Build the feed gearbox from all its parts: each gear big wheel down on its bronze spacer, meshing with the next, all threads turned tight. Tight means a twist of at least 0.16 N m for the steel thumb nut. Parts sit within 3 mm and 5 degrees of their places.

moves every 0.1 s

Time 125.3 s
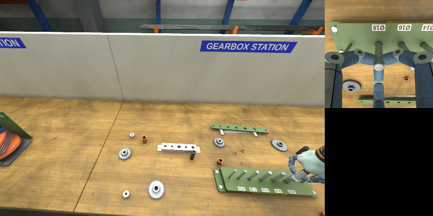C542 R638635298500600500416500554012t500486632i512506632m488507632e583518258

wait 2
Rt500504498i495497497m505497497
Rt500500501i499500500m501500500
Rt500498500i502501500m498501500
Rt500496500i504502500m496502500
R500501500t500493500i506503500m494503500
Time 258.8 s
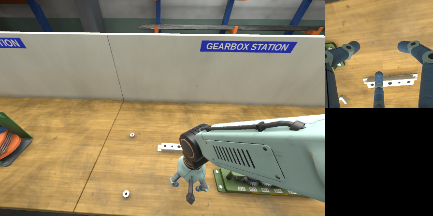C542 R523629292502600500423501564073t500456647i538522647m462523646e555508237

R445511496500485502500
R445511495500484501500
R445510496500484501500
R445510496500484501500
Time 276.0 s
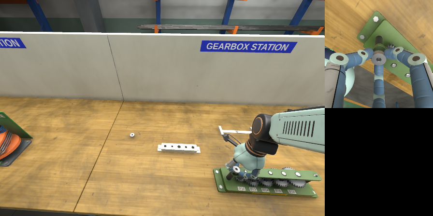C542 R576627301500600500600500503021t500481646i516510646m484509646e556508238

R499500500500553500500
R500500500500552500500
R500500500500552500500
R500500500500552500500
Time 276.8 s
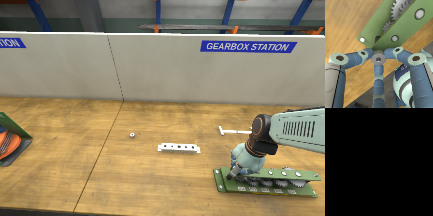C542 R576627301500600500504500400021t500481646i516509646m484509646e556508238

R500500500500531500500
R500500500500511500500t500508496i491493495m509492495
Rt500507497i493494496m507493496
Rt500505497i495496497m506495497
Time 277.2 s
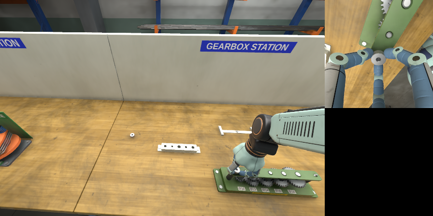C542 R576627301500600500486500401022t500480646i517509645m484508646e556508238

Rt500504498i496497498m504496498
Rt500502499i498499499m502499499
R500499501500499500500t500499500i501500500m499501500
R500500501500497500500t500497500i503502500m497502500
R500500500500492500500t500496500i504502500m496502500
R500500500500475500500i503501500
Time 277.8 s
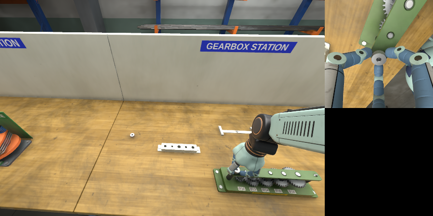C542 R576627301500600500491500400028t500477646i519511646m481510646e556508238

R500500500500457500500m497502500
R500500500500448500500t500499500i501501500
R500500500500448500500t500499500
R500500500500448500500i501501501
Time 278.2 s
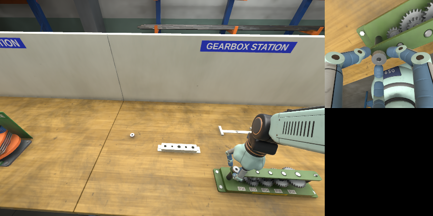C542 R576627301500600500558500419033t500475646i521512646m479512646e556508238

R500500500500448501500i501501501
R500500500500448501500m499501501
R500500500500448500500
R500500500500447500500
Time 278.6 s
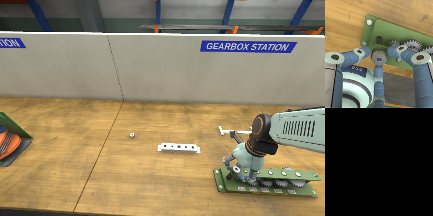C542 R576627301500600500599500483035t500475646i522513647m478513647e556508238

R500500500500447500500
R500500500500448500500
R500500500500447500500
R500500500500447500500
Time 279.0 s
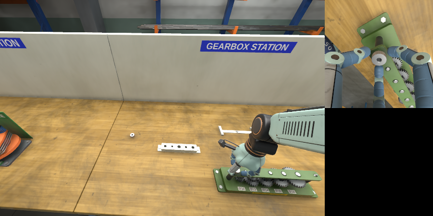C542 R576627301500600500582499558035t500475646i522513647m477513647e556508238

R500500500500447501500
R500500500499448501500
R501500500500448500500
R500500500500448500500
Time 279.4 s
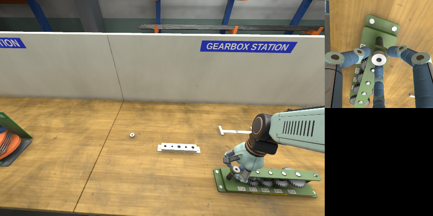C542 R576627301500600500516500599035t500475646i522513647m477513647e556508238

R500500500500448500500
R500500500500447500500
R500500500500448500500
R500500500500447500500
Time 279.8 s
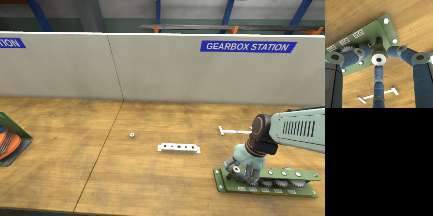C542 R576627301500600500442500581035t500475646i522513647m477513647e556508238

R500500500500448500500
R500500500500447500500
R500500500500448500500
R500500500500447500500
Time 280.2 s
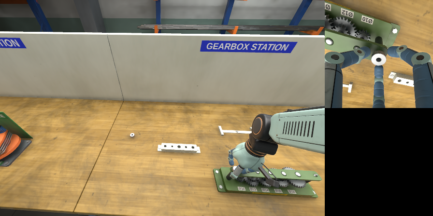C542 R576627301500600500401500517035t500475646i522513647m478513647e556508238

R500500500500447500500
R500500500500447500500
R500500500500447500500
R500500500500448500500
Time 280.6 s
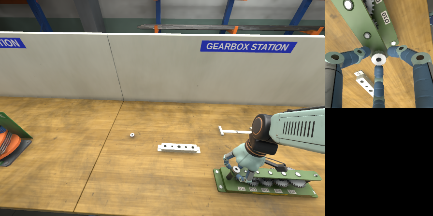C542 R576627301500600501419501441035t500475646i522513647m478513647e556508238

R500500500500452500500
R500500500499469500500
hold
R500500500500498500500
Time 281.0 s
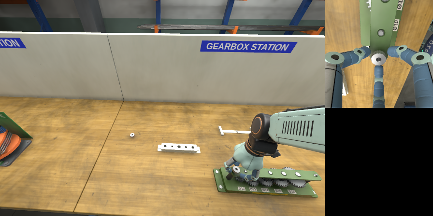C542 R576627301500600500454500411035t500475646i522513647m477513647e556508238

hold
hold
R500500500500501500500t500504501i496497500m505497500
R500500500500502500500
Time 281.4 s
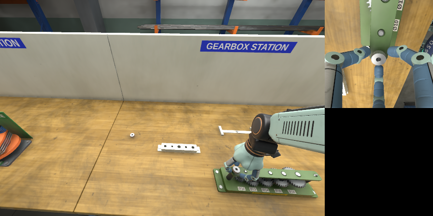C542 R576627301500600500454500411033t500476646i521513647m478513647e556508238

R500500500500503500500t500504500i496497500m505497499
R500500500500508500500i498499499
R500500500500525500500t500505498i494497497m506496497
R500500500500543500500t500508496i490495495m510494495
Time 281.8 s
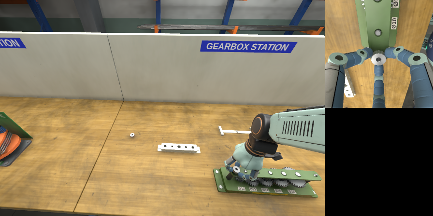C542 R576627301500600500438500421024t500479646i517510646m483510646e556508238

R500500500500551500500t500509496i489494495m511493495
R500500500500552500500t500509496i489494495m511493494
R500500500500552500500
R500499500500552499500
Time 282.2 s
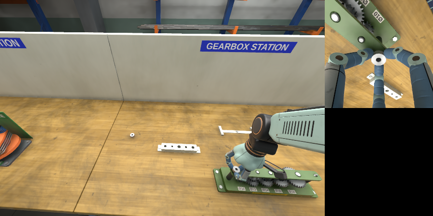C542 R576627301500600500401500487021t500481646i516509645m484509646e556508238

R500499500500552499500
R500500500500552500500
R500499500500553500500
R500499500500553500500
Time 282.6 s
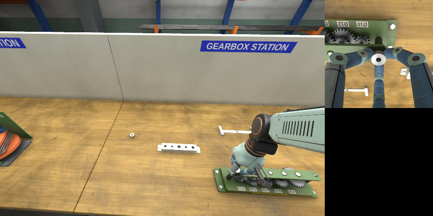C542 R576627301500600500421500561021t500481646i516509645m484510646e556508238

R500500500500552500500
R500499499500553500500
R500499499500552500500
R500500500500553500500
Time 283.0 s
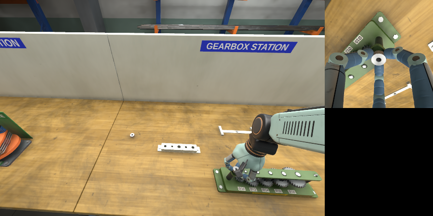C542 R576627301500600500486500599021t500481646i516509645m484510646e556508238

R500499500500553500500
R500499499500553499500
R500499499500552499500
R500499500500553500500
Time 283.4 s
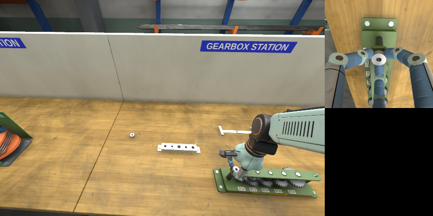C542 R576627301500600500561499579021t500481646i516509646m485510646e556508238

R500499500500552500500m510492495
R500499500500552500500
R499499500500552500500
R500499500500553500500
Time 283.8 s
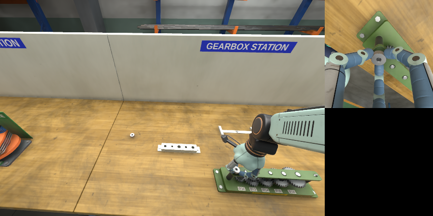C542 R576627301500600500599500513021t500481646i516509646m484510646e556508238

R500499500500552500500
R499499500500553499500
R499499500500552499500
R500499500500553500500
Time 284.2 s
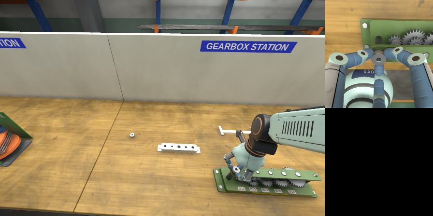C542 R576627301500600500579500439021t500481646i516509646m484510646e556508238

R500499500500552500500
R500499500500553500500
R500499500500552499500
R500499500500549499500
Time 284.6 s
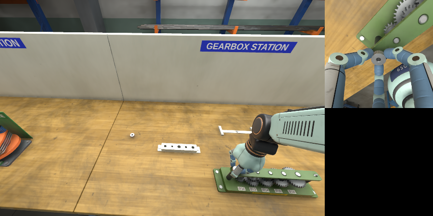C542 R576627301500600500513500401021t500481646i516509646m484509646e556508238

R500499500500531500500
R500499500500511500500
Rm510491494
hold
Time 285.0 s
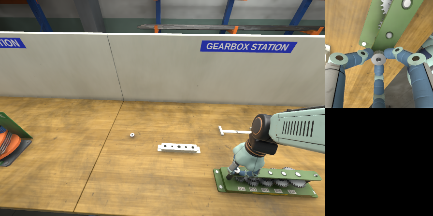C542 R576627301500600500485500401021t500481646i516509646m484509646e556508238

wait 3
R500498500
hold
hold
Rt500507498i492495497m508494496
R500499500500499500500t500502499i497498499m503498499
